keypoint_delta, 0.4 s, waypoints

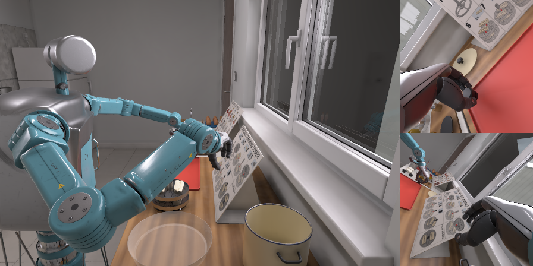R 69 301 710, 22 90 38, 45 -44 78, 40, tips 15 19 124, 21 74 125, 4 75 125. L -33 515 1317, 2 100 7, -100 2 9, 25, tips 15 -26 124, 21 -65 125, 4 -67 125. Base. Camera 573, 0 29 96, 100 -1 0

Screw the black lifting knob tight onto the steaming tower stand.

R500500500498502496502498503t500500500i500500500m500500500 L489441441514499498484500501t502486497i499508498m500504499 B500500500
